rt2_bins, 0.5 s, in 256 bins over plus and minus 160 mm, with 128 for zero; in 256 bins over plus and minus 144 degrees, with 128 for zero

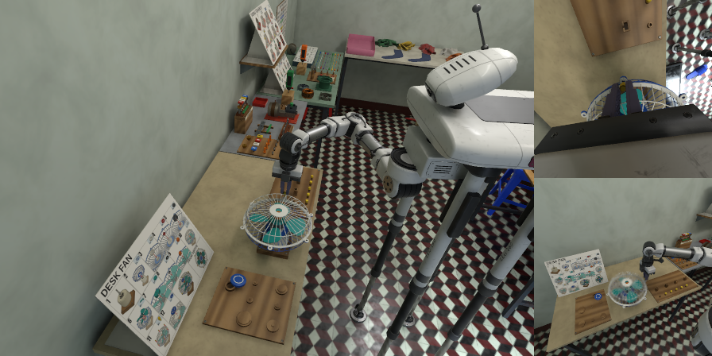R 637 -105 164, 1 0 -100, -98 20 -1, 11. Base. Camera 732 970 1044, -1 -79 -61, -100 -2 5

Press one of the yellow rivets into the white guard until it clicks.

0 128 128 119 128 128 128 254 128 128 128
